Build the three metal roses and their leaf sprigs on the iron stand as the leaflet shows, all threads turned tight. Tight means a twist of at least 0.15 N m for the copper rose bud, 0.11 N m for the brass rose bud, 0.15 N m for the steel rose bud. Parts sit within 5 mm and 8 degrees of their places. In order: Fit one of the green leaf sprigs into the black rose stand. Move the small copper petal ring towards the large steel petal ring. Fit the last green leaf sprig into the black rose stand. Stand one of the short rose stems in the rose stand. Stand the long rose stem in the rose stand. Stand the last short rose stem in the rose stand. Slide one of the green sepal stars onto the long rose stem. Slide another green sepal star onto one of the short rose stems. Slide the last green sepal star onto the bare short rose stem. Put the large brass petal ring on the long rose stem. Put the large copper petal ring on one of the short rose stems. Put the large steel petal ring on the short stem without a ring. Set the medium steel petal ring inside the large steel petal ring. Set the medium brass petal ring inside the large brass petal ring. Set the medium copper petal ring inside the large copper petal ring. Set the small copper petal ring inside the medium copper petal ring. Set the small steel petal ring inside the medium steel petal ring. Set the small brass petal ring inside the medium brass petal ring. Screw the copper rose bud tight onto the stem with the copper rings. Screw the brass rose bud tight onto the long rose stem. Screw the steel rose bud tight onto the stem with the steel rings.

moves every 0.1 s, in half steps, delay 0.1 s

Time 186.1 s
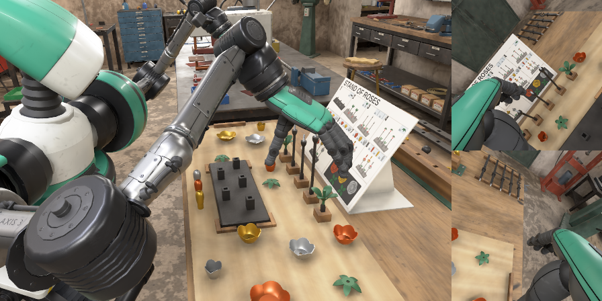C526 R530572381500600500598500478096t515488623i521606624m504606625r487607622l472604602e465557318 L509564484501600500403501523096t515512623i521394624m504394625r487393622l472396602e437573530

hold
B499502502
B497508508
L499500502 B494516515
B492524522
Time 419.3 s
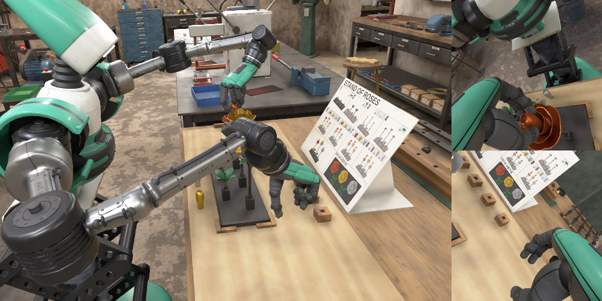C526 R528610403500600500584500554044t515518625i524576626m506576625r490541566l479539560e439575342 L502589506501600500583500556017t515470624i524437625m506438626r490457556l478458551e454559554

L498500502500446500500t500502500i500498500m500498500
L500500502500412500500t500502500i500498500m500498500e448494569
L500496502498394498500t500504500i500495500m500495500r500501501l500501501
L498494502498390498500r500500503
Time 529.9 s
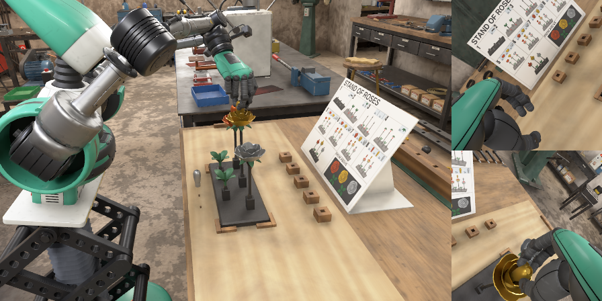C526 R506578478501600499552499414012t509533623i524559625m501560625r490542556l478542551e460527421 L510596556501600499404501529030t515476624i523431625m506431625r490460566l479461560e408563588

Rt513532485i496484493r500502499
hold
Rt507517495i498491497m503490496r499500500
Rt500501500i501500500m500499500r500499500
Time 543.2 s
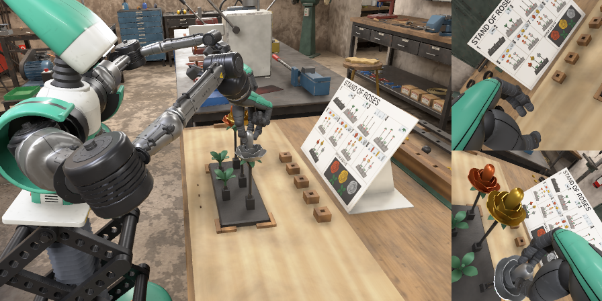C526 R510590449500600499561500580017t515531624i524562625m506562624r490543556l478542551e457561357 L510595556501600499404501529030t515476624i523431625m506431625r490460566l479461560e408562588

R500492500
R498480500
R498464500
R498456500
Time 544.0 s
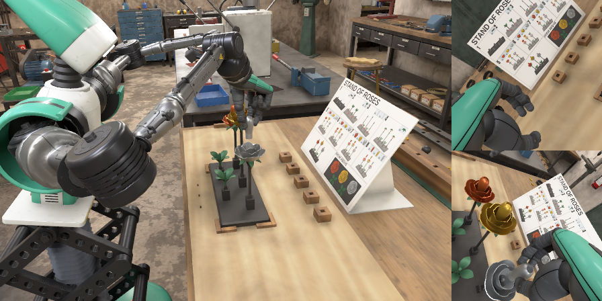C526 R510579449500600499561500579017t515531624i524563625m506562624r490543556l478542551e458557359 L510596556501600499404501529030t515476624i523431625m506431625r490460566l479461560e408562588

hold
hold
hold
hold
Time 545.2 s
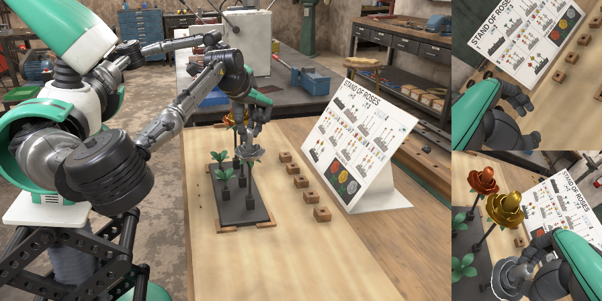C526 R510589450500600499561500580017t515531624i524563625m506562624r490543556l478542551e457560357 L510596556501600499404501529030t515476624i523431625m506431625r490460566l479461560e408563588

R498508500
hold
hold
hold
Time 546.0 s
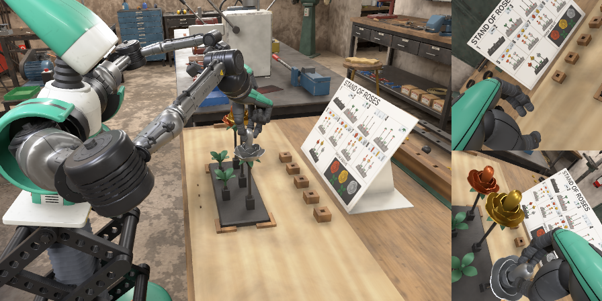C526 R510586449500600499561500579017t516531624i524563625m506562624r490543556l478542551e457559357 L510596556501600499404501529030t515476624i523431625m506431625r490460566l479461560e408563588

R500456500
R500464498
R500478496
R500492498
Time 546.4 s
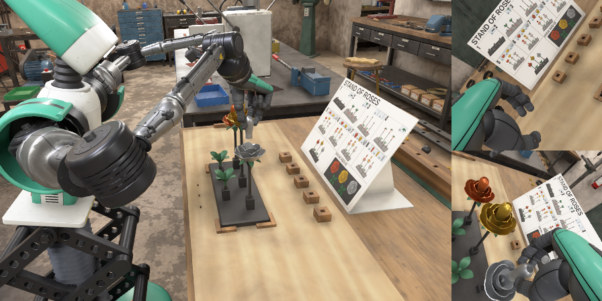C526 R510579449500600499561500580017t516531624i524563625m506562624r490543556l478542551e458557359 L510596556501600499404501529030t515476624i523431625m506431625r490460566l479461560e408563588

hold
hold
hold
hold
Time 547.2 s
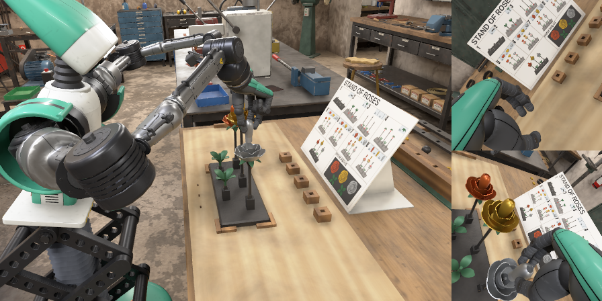C526 R510584449500600499561501580017t516531624i524563625m506562624r490543556l478542551e457559358 L510596556501600499404501529030t515476624i523431625m506431625r490460566l479461560e408563588

R498526500
R498520500
R500516500
R500514500
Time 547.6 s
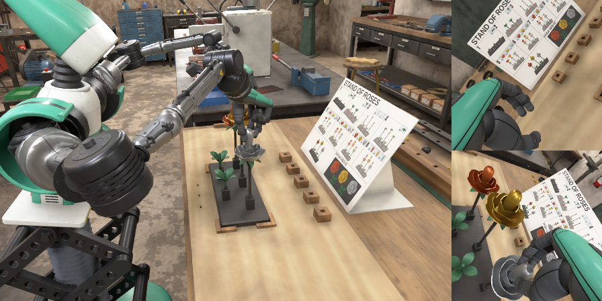C526 R510589449500600499561501580017t515531624i523563625m506562624r490543556l478542551e457560357 L510596556501600499404501529030t515476624i523431625m506431625r490460566l479461560e408563588

R500508500
hold
hold
hold
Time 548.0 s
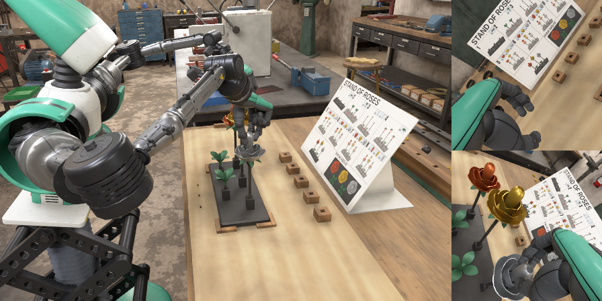C526 R510590449500600499561500580017t515531624i523563625m506562624r490543556l478542551e457561356 L510596556501600499404501529030t515476624i523431625m506431625r490460566l479461560e408563588

R500502500500504500500t501515495i499491497m500494497
R502504500500516500500t502522492i498488496m500490496
R500504500500552500500t502523491i498487496
R498502500500588500500t503524491i498486496m500489496
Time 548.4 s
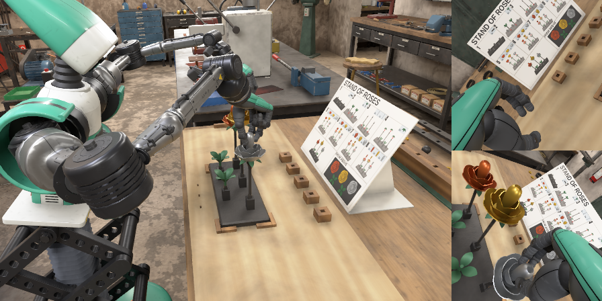C526 R510591449500600499572500569016t514532624i523562625m506562624r490543556l478542551e457560357 L510596556501600499404501529030t515476624i523431625m506431625r490460566l479461560e408563588

R498500502500606500500e518458534
R500502502500610500500
R502502500498610500500t503522492i498488496m499490496
R500502500498612500500t503520493i498489496m499491496e541454583
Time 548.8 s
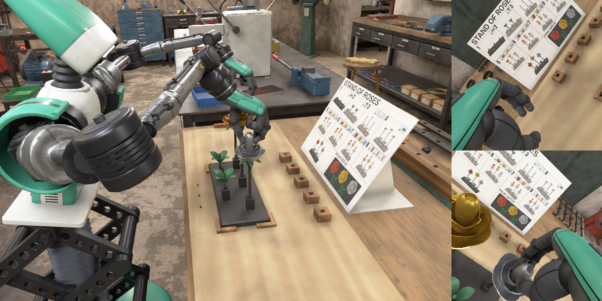C526 R510591449500600500600500500016t514531624i523562625m506562625r490543556l478542551e462552366 L510596556501600499404501529030t515476624i523431625m506431625r490460566l479461560e408563588

R500502500498612500500t503518494i498490497m500492497e536450593
R498502500498610500500t503517494i499491497e521436599
R498502500500610502500t503517495m500493497e502418607
R498502500500610502500e486412611
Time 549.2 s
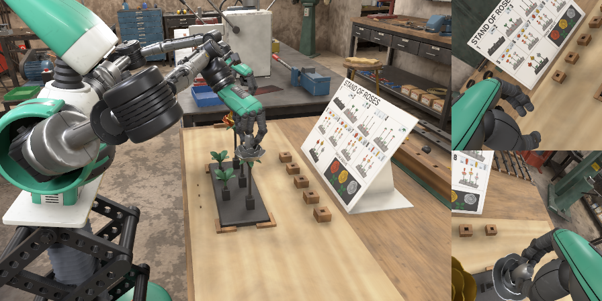C526 R510591449501600500571499429016t514531624i524562625m507562625r490543556l478542551e466539385 L510596556501600499404501529030t515476624i523431625m506431625r490460566l479461560e408563588

R498502500498612502500e480426612
R500502498498610502500e484452607
R500502498500610500500e499486584
R500502498500602500500
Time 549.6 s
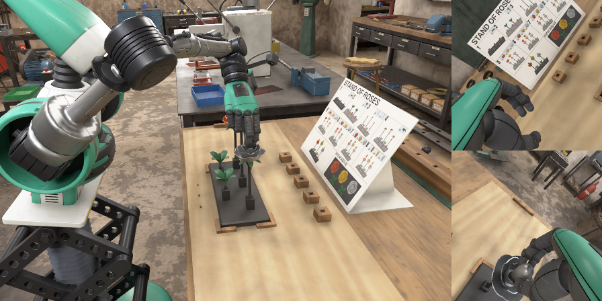C526 R510591449501600499500499400016t514531624i524561625m506562624r490543556l478542551e463528406 L510596556501600499404501529030t515476624i523431625m506431625r490460566l479461560e408563588

R500502500500566500500
hold
hold
hold
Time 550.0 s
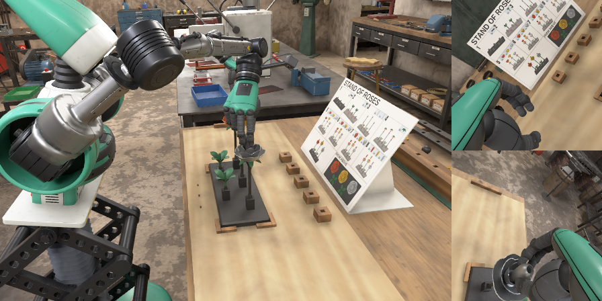C526 R510591449501600498470499404016t514531624i524561625m506562624r490543556l478542551e465531410 L510596556501600499404501529030t515476624i523431625m506431625r490460566l479461560e408563588

R500502500500500502500
Rt503513496i499494498m500495498
R500502498500498500500t501504499i499498499m500498499
R498502500502494500500t500499500i500501500m500501500
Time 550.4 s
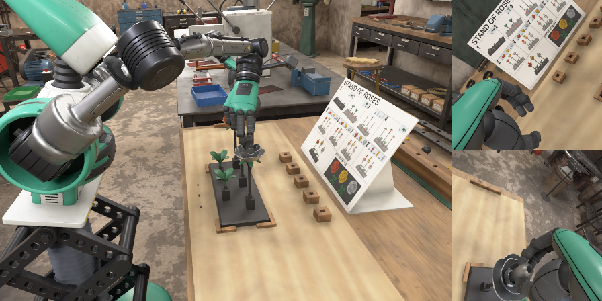C526 R510591449501600498470498404017t515530624i524562625m506562625r490543556l478542551e465531410 L510596556501600499404501529030t515476624i523431625m506431625r490460566l479461560e408563588

R498502500502488500500t500499500i500501500m500501500
R500502500500476500500t500499500i500502500m500502500
R502500498500444500500t500498500i500502500m500503500e484480478
R500498500500410500500t500496500i500505500m500505500r500499501l500499501
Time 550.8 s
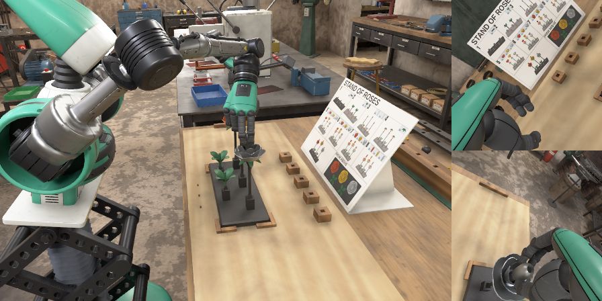C526 R510591449500600499490499400022t515528624i524564625m506565625r490543556l478542551e464529407 L510596556501600499404501529030t515476624i523431625m506431625r490460566l479461560e408563588

R498496500500392500500i500504500r500499504l500499504
R498496500500388498500l500499503e472482424
R500496500500388498500m500501501r500499507l501499506
R500496500498388500500l501499504
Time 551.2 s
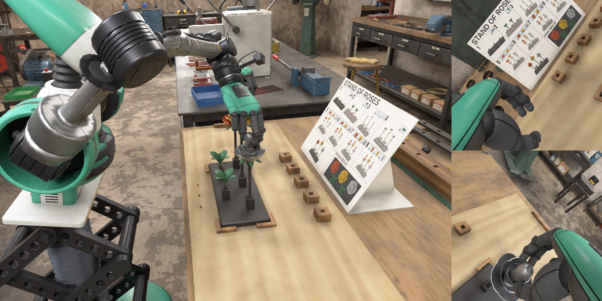C526 R510591449501600499563499423029t514525624i524568625m506569625r490541561l478540556e458526392 L510596556501600499404501529030t515476624i523431625m506431625r490460566l479461560e408563588

R500496500498390500500r500499504l501499503e473518398
R500498500500390500500
R498498500502388500500r500500501l500500501e471546396
R498498498502388500500
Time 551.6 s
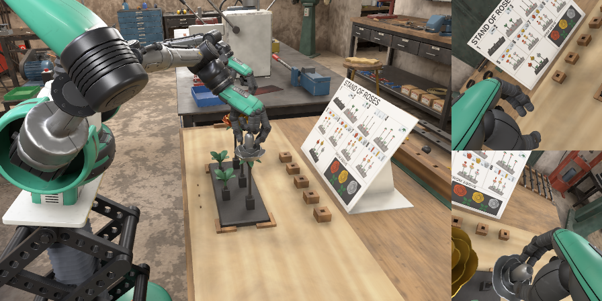C526 R510590449500600498600500491029t514525624i524568625m506569626r490540565l479539559e454532372 L510596556501600499404501529030t515476624i523431625m506431625r490460566l479461560e408563588

R500498498502388500500
R502498498500390500500e487562436
R502498498502392500500
R502496500502392500500e517572474
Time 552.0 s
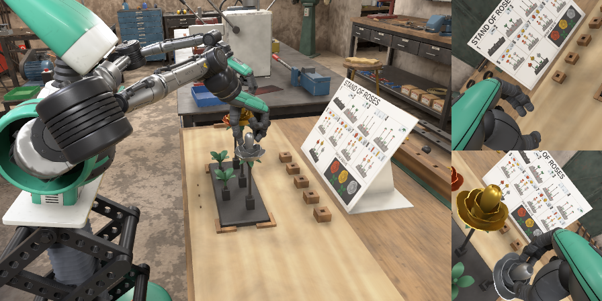C526 R510590449501600498576501565029t514525624i524568625m506569626r490540566l478539559e451544358 L510595556501600499404501529030t515476624i523431625m506431625r490460566l479461560e408563588

R502500498502392502500e535580492
R502502498500390502500
R502500498502388502500
R500498500502388502500
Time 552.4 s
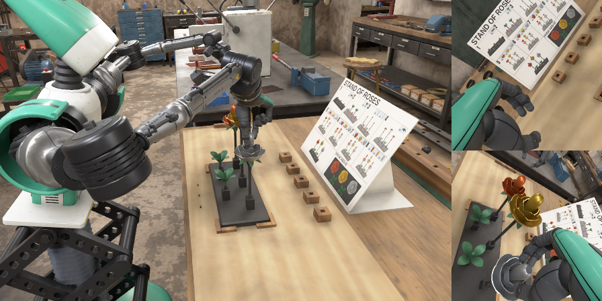C526 R510590449502600498508502600029t514525624i524568625m506569626r490540566l478539559e459557361 L510596556501600499404501529030t515476624i523431625m506431625r490460566l479461560e408563588

R498498502500388504500e559514571
R498498502498388504500
R498498502498386504500e554500596
R498500502500392504500e546494598
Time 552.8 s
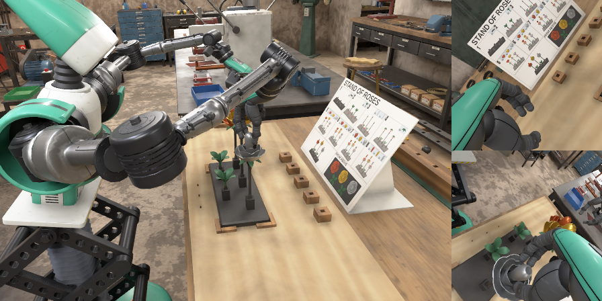C526 R510590449502600499434502575029t514525624i524568625m506569626r490540566l478539559e471559376 L510596556501600499404501529030t515476624i523431625m506431625r490460566l479461560e408563588

R498498502500428504500
R498498500498470502500
hold
hold
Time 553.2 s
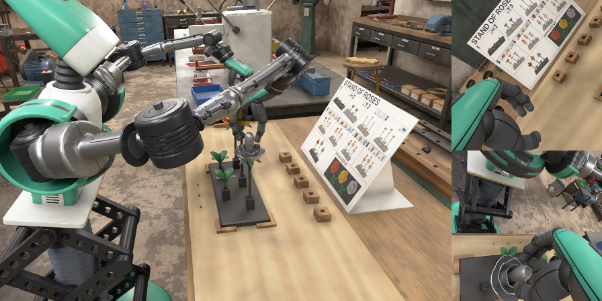C526 R510589449501600499414501551029t514525624i524568625m506569626r490540566l478539559e474558385 L510596556501600499404501529030t515476624i523431625m506431625r490460566l479461560e408563588

R500500500500500502500
hold
Rt501505500i500496500m500494500
hold
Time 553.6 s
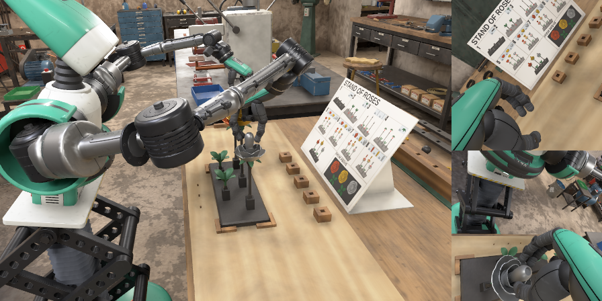C526 R510589449500600499414501551027t515526624i524567625m506567626r490540566l478539559e474558385 L510596556501600499404501529030t515476624i523431625m506431625r490460566l479461560e408563588

R500498500500502500500i500496500m500494500
R500498500500504500500t500504500i500495500m500496500
R500500500500508500500t500504499i500499500m500497499
R498500500500514500500t501514496i499495498m500493497r500500498l500500498
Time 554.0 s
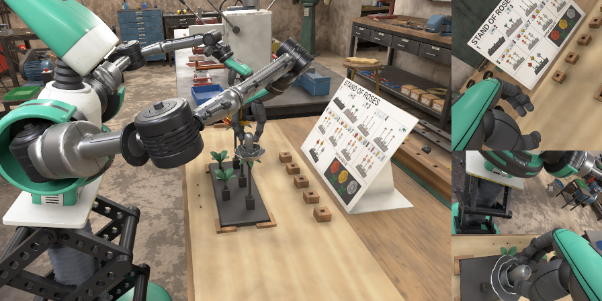C526 R510589449500600499415501553019t515529625i524563625m506562626r490540566l478539559e474558385 L510596556501600499404501529030t515476624i523431625m506431625r490460566l479461560e408563588

R498500500500536498500t502522492i498492497m499490495r500500497l501500497e488498466
R498500500500570498500t502518494r500500497e467494432
R498498498502596500500t502519493i499491497m499489495r500500497l501501497
R498498498502608500500t503521493i499490497m500488495r500500497e449494412
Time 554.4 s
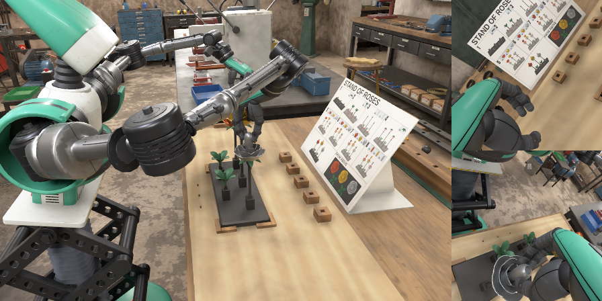C526 R510590449501600498445502584016t515531624i524562625m506562625r490540562l479540556e469557374 L510596556501600499404501529030t515476624i523431625m506431625r490460566l479461560e408563588

R500498498502610500500t503523492i498489497m500487495r500500497l500500498
R500498500502610500500t503524491i498489496m500487494r500501497l500500498e439480431
R500498500502610498500t503523492i498490497m499488495l500500498
R498498500502610498500t502521493m499489495r500501497l500501498
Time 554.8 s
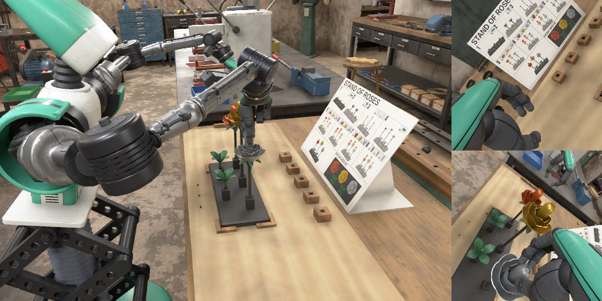C526 R510590449500600498520502598016t515531624i524562625m506561625r490541558l479540553e457554360 L510596556501600499404501529030t515476624i523431625m506431625r490460566l479461560e408563588

R498500500502608498500t502519493i498492497e460462479
R500500502502608498500t502517494m500490496r500501498l500501499
R500500502500610500500t502516495i499492498m500491496l500501499
R500500500500610500500t502517495i499492498r500501499
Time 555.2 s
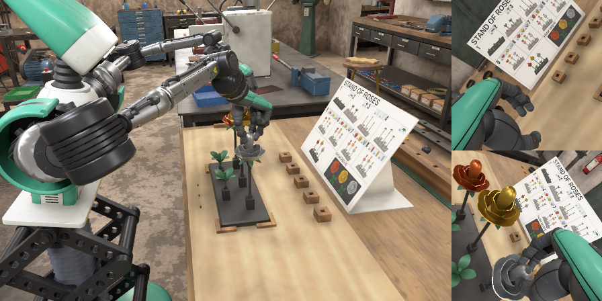C526 R510590449500600499583501556016t515531624i523562625m505561625r490542556l478541551e452545359 L510596556501600499404501529030t515476624i523431625m506431625r490460566l479461560e408563588

R500500500500610498500e512436558
R500500500500610498500
R500500500498610500500e524438593
R502500498498610500500t502516495i499493498
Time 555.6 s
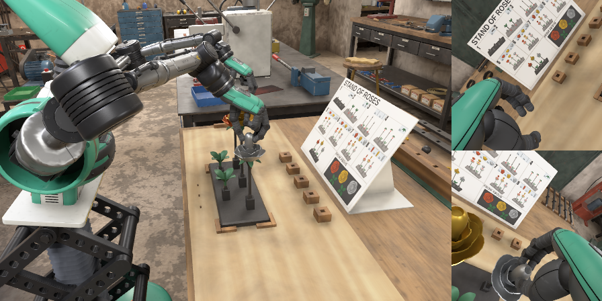C526 R510589449500600500598500483016t515531624i524562625m505561625r490543556l478542551e455533372 L510596556501600499404501529030t515476624i523431625m506431625r490460566l479461560e408563588

R500500498498612500500t502515495m500492497e527460606
R500500498498612500500
R500500500498610502500t501514496e527488600
R500500500500610502500
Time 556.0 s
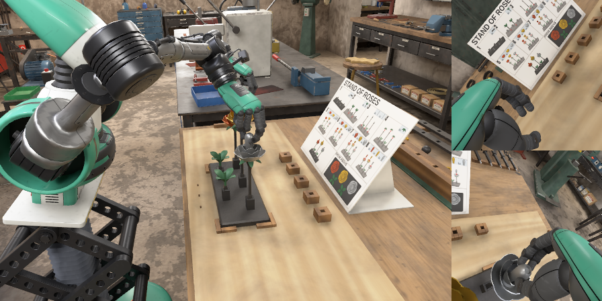C526 R510589449501600500558499418016t515531624i524562625m506562625r490543556l478542551e460528392 L510596556501600499404501529030t515476624i523431625m506431625r490460566l479461560e408563588

R498500500500610502500e514496590
R498500498498608502500e509500581
R498498500498588500500
R500500500500548500500
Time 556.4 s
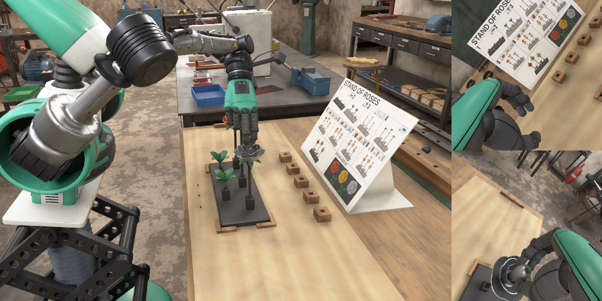C526 R510589449501600499488499401016t515531624i524562625m506562626r490543556l478542551e463529408 L510596556501600499404501529030t515476624i523431625m506431625r490460566l479461560e408563588

Ri499494498
Rt502512496i499495498m500494497
Rt501510497i499496499m501495498
hold
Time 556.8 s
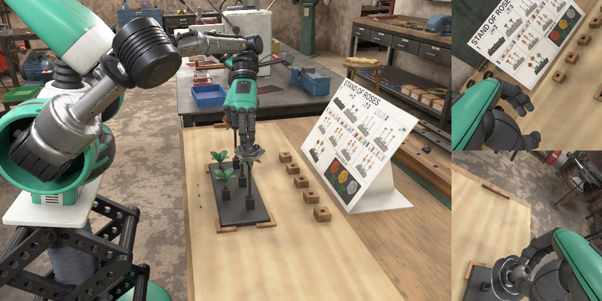C526 R510589449501600499482499402017t515531624i524562625m506562625r490543556l478542551e464530408 L510595556501600499404501529030t515476624i523431625m506431625r490460566l479461560e408563588

Rt501509498i499496499m500495498
R500500500500498500500t500504499i500498499m499498499
R500500500500496500500t500499500i500500499m499500500
R500500500500490500500t500499500i500501500m500501500
R498498500500480500500t500498500i500502500m500502500
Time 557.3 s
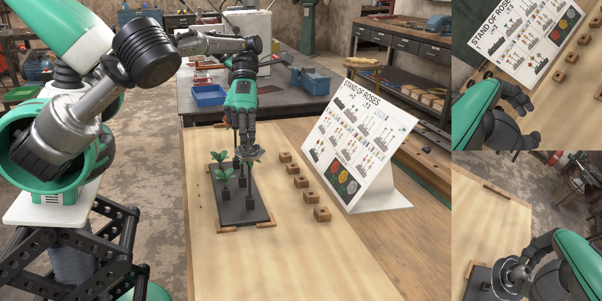C526 R510589449501600499485499401020t515529624i524563625m506563626r490543556l478542551e464529408 L510596556501600499404501529030t515476624i523431625m506431625r490460566l479461560e408563588

R498498498500450500500t500498500i500503500m500503500
R500498498500418500500t500496500i500504500m500504500e479478455
R500500498498398500500t500498500m500505500r500499502l500499501
R498498500500394498500t500498500r500499504l500498504
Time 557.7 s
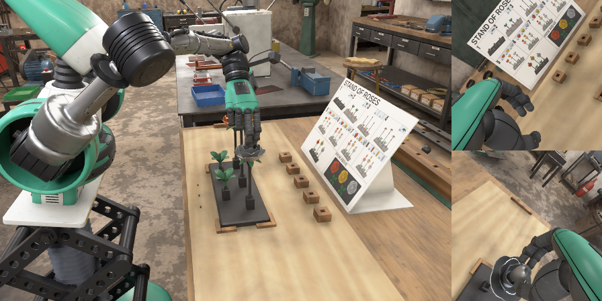C526 R510589449500600499535499406027t515525624i524567625m506567626r490542556l478541551e460526400 L510596556501600499404501529030t515476624i523431625m506431625r490460566l479461560e408563588

R498498500500394498500i500501500r500497504l500499503e473496415
R500498500500394500500r500499506l501499505
R500500500498392500500e474520405
R500500500500394500500r500501503l500500503
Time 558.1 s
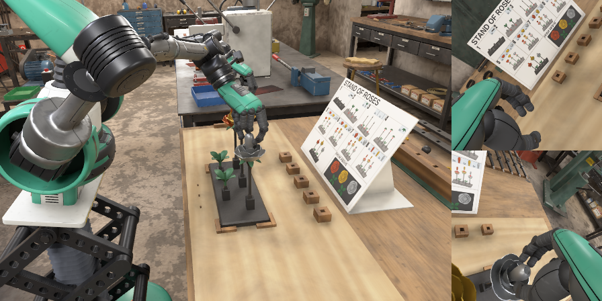C526 R510589449500600499590499457029t514525624i524568625m506569626r490540563l479539557e456528381 L510596556501600499404501529030t515476624i523431625m506431625r490460566l479461560e408563588

R500500500500394500500r500500502l500500502e475546403
R500500500502394500500r500500502
R500500500502394500500
R500500498502394500500l501500501e487560438
